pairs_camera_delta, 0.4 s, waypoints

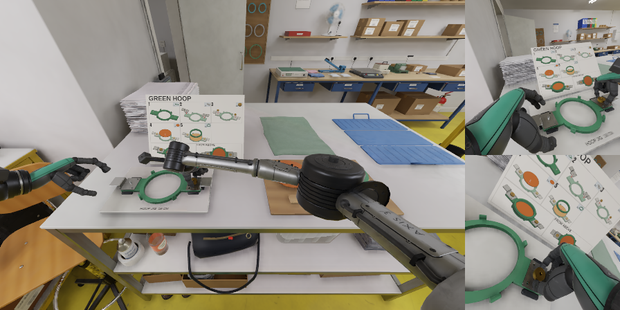R -143 94 606, 0 79 62, 10 -61 78, 13, tips 16 27 125, 15 66 125, 7 45 69, -10 41 62, -21 40 56. L -412 78 504, 57 49 66, 1 80 -60, 66, tips 15 -6 124, 24 -87 125, 6 -87 126, -10 -41 66, -21 -39 60. Base. Head 0 38. Camera 496, 0 -78 -62

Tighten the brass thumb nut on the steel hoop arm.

R: position x=-1 y=+0 z=+0 rotation rx=+0.0 ry=+0.0 rz=+0.0 grip=+2 thumb thumb_x=-13 thumb_y=+0 thumb_z=-1 index index_x=+13 index_y=+0 index_z=-1 middle middle_x=+0 middle_y=+0 middle_z=-1 ring ring_x=+0 ring_y=+0 ring_z=+0 little little_x=+1 little_y=+0 little_z=-1 | L: position x=+0 y=+0 z=+0 grip=+1 thumb thumb_x=+0 thumb_y=+0 thumb_z=+0 index index_x=+0 index_y=-1 index_z=+0 middle middle_x=+0 middle_y=+0 middle_z=+0 ring ring_x=+0 ring_y=+0 ring_z=-1 little little_x=+0 little_y=+0 little_z=+0
